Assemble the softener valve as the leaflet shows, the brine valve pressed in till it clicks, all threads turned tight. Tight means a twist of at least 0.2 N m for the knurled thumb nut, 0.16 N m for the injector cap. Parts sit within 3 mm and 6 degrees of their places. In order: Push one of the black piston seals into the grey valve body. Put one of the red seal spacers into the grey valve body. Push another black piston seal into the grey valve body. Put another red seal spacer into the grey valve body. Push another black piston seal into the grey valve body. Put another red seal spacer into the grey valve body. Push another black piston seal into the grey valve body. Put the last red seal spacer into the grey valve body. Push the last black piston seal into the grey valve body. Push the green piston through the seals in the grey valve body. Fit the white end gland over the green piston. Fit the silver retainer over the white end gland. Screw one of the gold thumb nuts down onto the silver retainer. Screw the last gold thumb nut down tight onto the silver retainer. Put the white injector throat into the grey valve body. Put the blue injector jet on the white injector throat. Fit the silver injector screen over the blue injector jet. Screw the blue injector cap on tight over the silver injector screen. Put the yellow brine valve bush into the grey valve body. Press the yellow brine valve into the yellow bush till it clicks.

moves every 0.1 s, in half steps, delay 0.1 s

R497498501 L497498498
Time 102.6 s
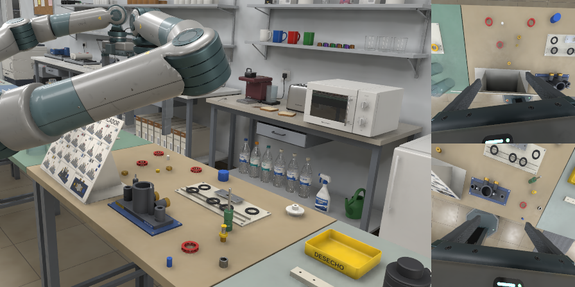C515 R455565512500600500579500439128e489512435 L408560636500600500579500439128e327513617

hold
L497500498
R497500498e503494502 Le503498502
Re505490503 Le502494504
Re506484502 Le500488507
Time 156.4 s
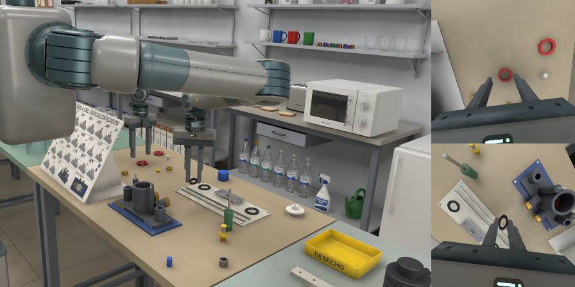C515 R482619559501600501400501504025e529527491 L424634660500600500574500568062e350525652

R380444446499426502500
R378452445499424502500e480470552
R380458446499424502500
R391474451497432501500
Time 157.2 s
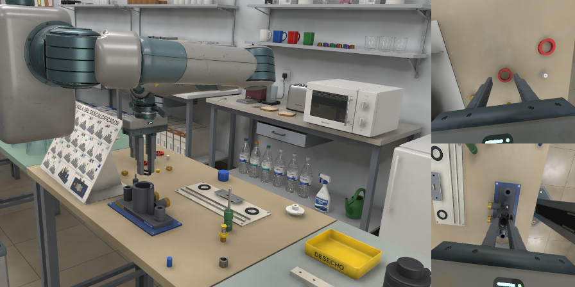C515 R448609544500600500425500434025e522521508 L424634660500600500574500568062e350525652

R496518494502496501500
hold
hold
hold
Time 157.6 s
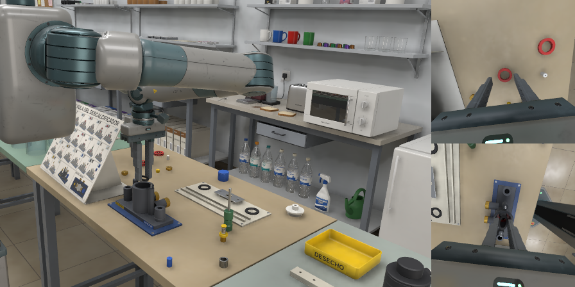C515 R447613543500600500426500432025e521525508 L424634660500600500574500568062e350525652

R498510499 L503512499
R498522499 L506526502
R497530497 L508536501
R499526497 L506536501
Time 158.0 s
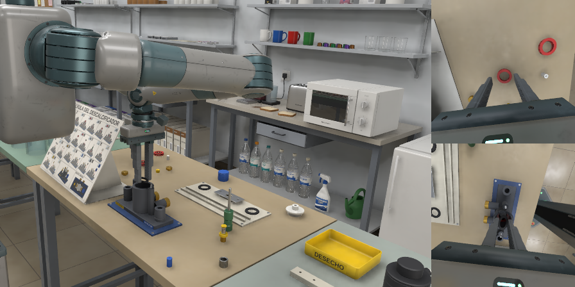C515 R446615544500600500426500432025e521526508 L425636661500600500574500568062e351526651

L504530500
L501522498
L499512497
hold
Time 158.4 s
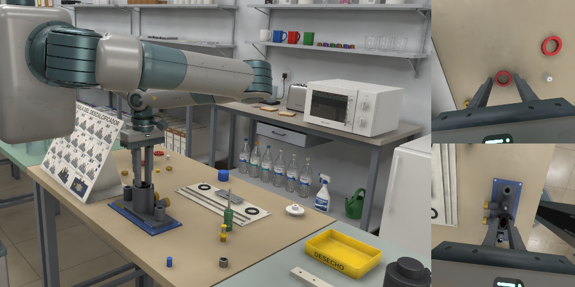C515 R446618544500600500426500432025e520529508 L425642661500600500573500568062e353529651

hold
L499498497500500500476
hold
hold
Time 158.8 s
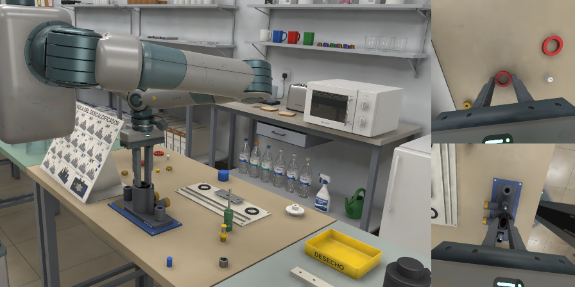C515 R446618543500600500426500432025e520529508 L425642661500600500574500568047e353530651

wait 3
R500500496
hold
hold
R502498496500500500525
Re499490502
hold
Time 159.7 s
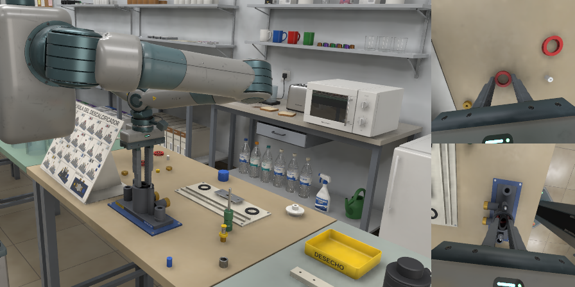C515 R446618543500600500426500432036e521529508 L425642661500600500574500568047e353530651

R499498497
hold
R499492497
R499486497500500500460
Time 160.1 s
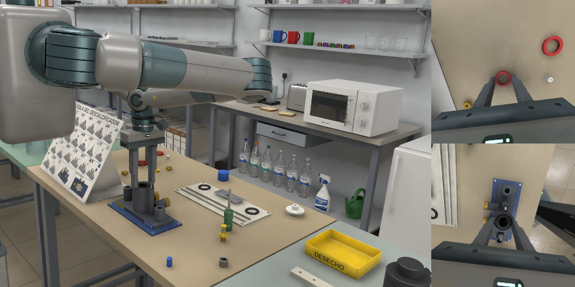C515 R447618543500600500426500432050e520528509 L425642661500600500574500568047e353530651

R499486497500500500460
R499492497500500500462
hold
hold
